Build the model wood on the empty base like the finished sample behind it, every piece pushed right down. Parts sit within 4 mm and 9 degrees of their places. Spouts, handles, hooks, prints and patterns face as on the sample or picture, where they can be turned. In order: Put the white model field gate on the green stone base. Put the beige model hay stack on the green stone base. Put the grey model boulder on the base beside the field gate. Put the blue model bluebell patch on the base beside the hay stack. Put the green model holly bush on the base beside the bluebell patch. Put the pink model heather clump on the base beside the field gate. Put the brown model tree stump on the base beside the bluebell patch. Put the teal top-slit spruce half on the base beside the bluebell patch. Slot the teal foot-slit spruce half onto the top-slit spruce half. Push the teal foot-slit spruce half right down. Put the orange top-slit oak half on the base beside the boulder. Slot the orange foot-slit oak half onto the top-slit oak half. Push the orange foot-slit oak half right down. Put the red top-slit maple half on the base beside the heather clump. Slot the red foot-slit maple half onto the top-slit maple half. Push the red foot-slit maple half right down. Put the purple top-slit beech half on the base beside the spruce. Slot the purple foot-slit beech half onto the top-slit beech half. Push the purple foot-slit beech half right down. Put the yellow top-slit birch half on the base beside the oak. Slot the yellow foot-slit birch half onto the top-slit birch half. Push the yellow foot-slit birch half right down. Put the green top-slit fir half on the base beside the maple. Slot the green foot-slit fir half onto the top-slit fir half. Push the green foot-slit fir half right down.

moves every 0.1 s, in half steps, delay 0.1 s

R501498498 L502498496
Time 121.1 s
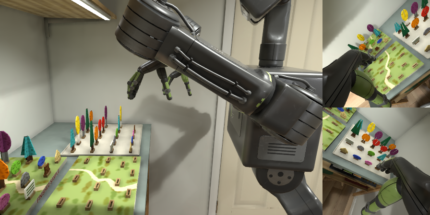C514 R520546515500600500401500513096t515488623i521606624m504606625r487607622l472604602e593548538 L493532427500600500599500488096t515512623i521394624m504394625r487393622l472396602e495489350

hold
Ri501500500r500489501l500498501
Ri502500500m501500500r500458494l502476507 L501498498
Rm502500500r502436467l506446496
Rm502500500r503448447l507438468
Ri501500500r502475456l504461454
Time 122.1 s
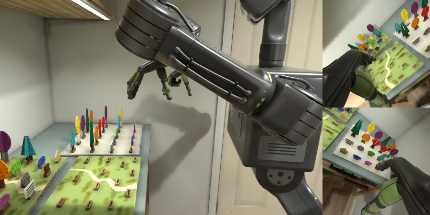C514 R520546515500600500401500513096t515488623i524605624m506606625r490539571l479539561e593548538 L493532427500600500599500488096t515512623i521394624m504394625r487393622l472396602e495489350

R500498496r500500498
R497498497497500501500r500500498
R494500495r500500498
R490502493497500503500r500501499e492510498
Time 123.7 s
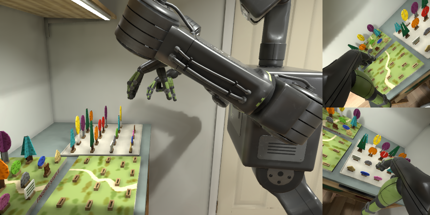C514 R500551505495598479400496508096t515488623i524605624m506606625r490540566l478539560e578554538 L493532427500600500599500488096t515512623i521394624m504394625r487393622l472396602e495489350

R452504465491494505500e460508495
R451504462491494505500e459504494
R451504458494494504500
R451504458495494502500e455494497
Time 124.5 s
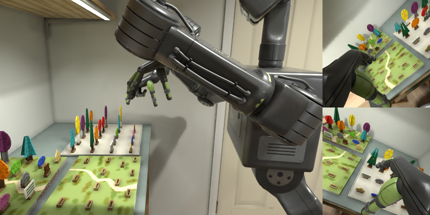C514 R478553489493595470400493500096t515488623i524605624m506606625r490540566l478539560e558551536 L493532427500600500599500488096t515512623i521394624m504394625r487393622l472396602e495489350

R459504459503496503500e462476496
R461504465505496503500e464470497
R462504467507496503500e466466498
R465504471507498503500e469466497
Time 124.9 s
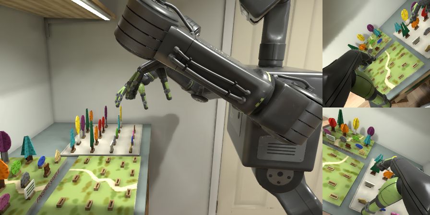C514 R469555481493596473400492496096t515488623i524605624m506606625r490540566l478539560e550545535 L493532427500600500599500488096t515512623i521394624m504394625r487393622l472396602e495489350

R468504474508498502500e468466494
R470504480510498502500e475464497
R472504485511500505500e479462497
R476502491512500503500e480466495
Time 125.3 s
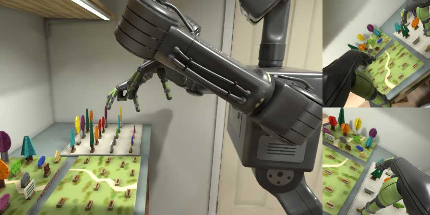C514 R461557477492598479401491494096t515488623i524605624m506606625r490540566l478539560e544537534 L493532427500600500599500488096t515512623i521394624m504394625r487393622l472396602e495489350

R477500494512500503500e484466497
R478502499512502503500e485466495
R479502502512502503500e490470498
R483500503509502504500e492468498
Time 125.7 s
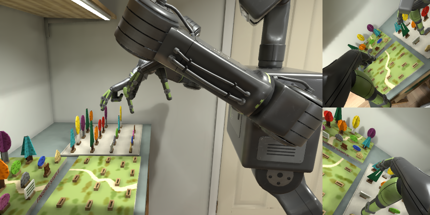C514 R456557477490599488401489494096t515488623i524605624m506606625r490540566l478539560e541530533 L493532427500600500599500488096t515512623i521394624m504394625r487393622l472396602e495489350

R484500506509502504500e491472496
R488498508510502502500e495476496
R488496508508502502500e495476497 Le499498502
R490498507507502503500e495478496
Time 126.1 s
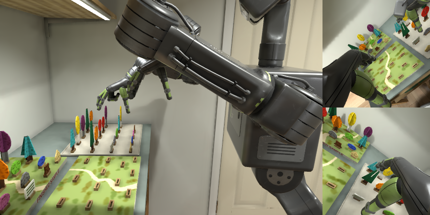C514 R452558479488599495401487494096t515488623i524605624m506606625r490540566l478539560e539524532 L493532427500600500599500488096t515512623i521394624m504394625r487393622l472396602e495489350

R493496506505502503500e500484500
R497496505504502502500e500492500
R497496505504500502500e497490497
R499500502
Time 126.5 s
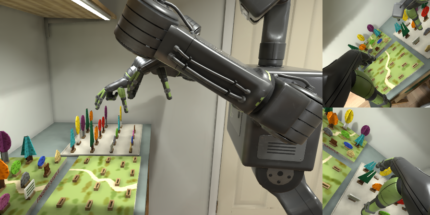C514 R450558481486599498401486495096t515488623i524605624m506606625r490540566l478539560e539521532 L493532427500600500599500488096t515512623i521394624m504394625r487393622l472396602e495489350

hold
hold
hold
hold
hold
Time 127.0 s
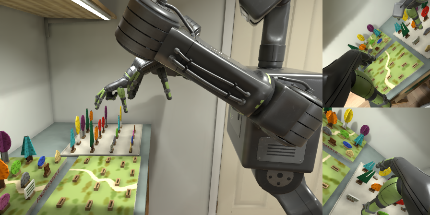C514 R450558481486599499401486495096t515488623i524605624m506606625r490540566l478539560e539521532 L493532427500600500599500488096t515512623i521394624m504394625r487393622l472396602e496489350

hold
R503496497
R504496495
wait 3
R501510498t500510501i500486501m500489500 L500498476e505488474
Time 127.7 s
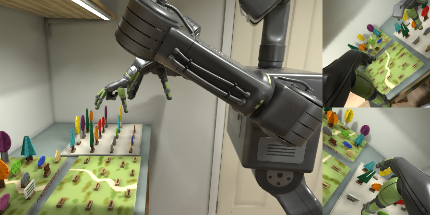C514 R450557481486599499401486495096t515488623i524605624m506606625r490540566l478539560e539521532 L493532427500600500599500488096t515512623i521394624m504394625r487393622l472396602e496489350

R501528498t500512501i500485501m500488500 L497498450e514480445
R502558496500502500500t500513501i500487500m500488500 L493498424e514494421
R502580496t500512500i500489500m500488500 L493500411e514512412
R502590496t500513500i500488500m500488500 L492500408
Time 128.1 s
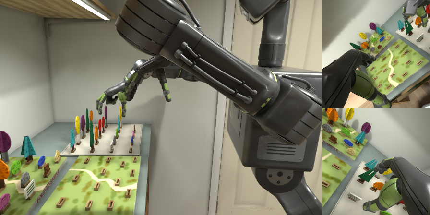C514 R450567481486599499401486495076t515501624i524590625m506594625r490540566l478539560e539525532 L492532416499600500599501488096t515512623i521394624m504394625r487393622l472396602e499488334

R503584499t500512500i500488500m500488500 L491500410
R503566499t500512500i500488500m500488500 L491498410
R503544499t500511500i500488500m500488500 L492498408
R503522497t500510500i500495500m500488500 L492500408
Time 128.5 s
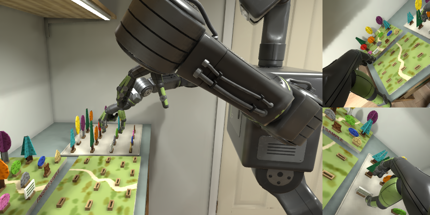C514 R450583481486599499401486495046t515515624i524575626m506578625r490540566l478539560e539531532 L489532397499600501599501488096t515512623i521394624m504394625r487393622l472396602e504495314

Rt500509500i500495500m500495500 L492500408
Rt500503500m500495500 L492498408
Rt500503500i500497500 L492498408e565538422
Rt500503499i500497499m500496499 L491498410
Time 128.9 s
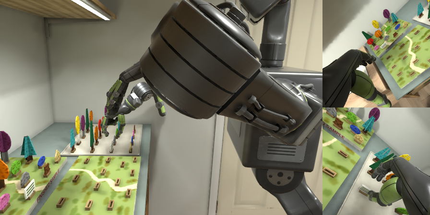C514 R450585481486599499401486495030t515524625i524568626m506569626r490540566l478539560e539532532 L487533377500600501599501488096t515512623i521394624m504394625r487393622l472396602e516503296

Rt501512497i499493498m500493498r500500498l501500498 L490498412
Rt500501500i500501500m501500500r500499500l501500500 L490500412
Ri500502501m500502501r500500501 L492498413
Rr500500501l500500501 L492498413
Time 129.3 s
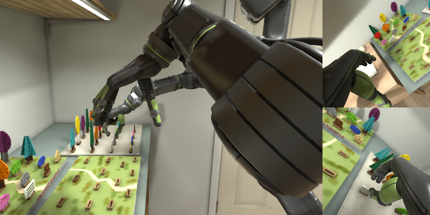C514 R450585481486599499401486495020t515530623i523565625m506565625r490540565l479539559e539532532 L484533357499600501599501488096t515512623i521394624m504394625r487393622l472396602e532513284

L490498412
L490498412
L493500415
L494498431
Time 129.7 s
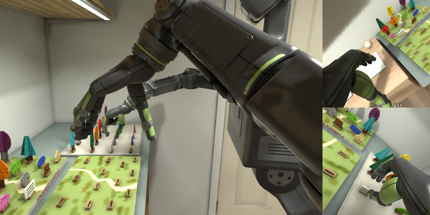C514 R450585481486599499401486495026t515526624i523567626m506568626r490540566l479539560e539532532 L482533338499600501599501488096t515512623i521394624m504394625r487393622l472396602e546521277

L495498449
L499498473
hold
hold
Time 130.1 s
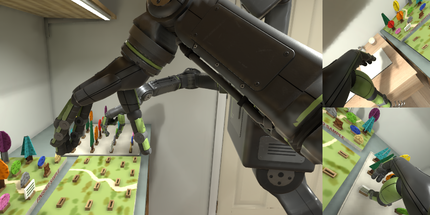C514 R450585480486599499401486495026t515526624i523567626m506568626r490540566l479539560e539532532 L481533329499600501599501488096t515512623i521394624m504394625r487393622l472396602e550523276

hold
hold
hold
R501496503 L504496502
hold
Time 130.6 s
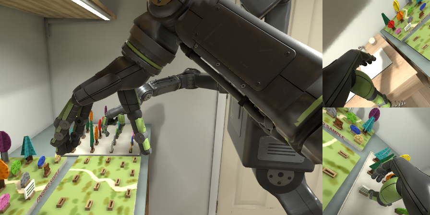C514 R450585481486599499401486495026t515526624i523567626m506568626r490540566l479539560e539532532 L481533329499600500599501488096t515512623i521394624m504394625r487393622l472396602e550523276

R501498503 L504496502
hold
hold
R498520510t500505500i500494500m500495500
R492540518502502501500
